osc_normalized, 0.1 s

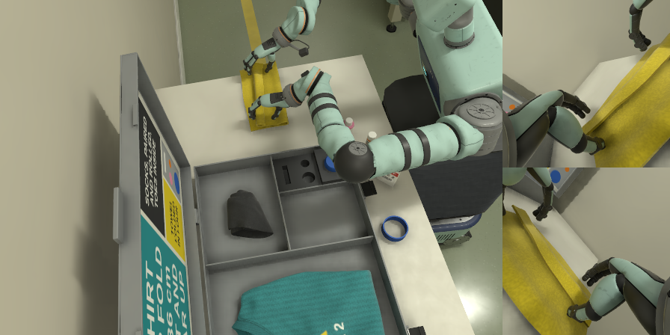R 617 -181 32, 28 6 -96, 94 20 28, 47, tips 12 9 104, 18 69 106, 3 69 106. L 617 -2 32, 28 -2 -96, -96 6 -28, 47, tips 12 -10 104, 18 -69 105, 3 -69 105. Base. Camera 639 753 1024, 2 -51 -86, -99 8 -7

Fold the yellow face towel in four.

[0.018, 0.009, -0.005, 0.000, 0.000, 0.000, -0.18, 0.000, 0.000, 0.000, 0.000, 0.000, 0.000, 0.000, 0.000, 0.000, 0.020, 0.000, 0.002, 0.000, 0.000, 0.000, -0.18, 0.000, 0.000, 0.000, 0.000, 0.000, 0.000, 0.000, 0.000, 0.000, 0.000, 0.000, 0.000]
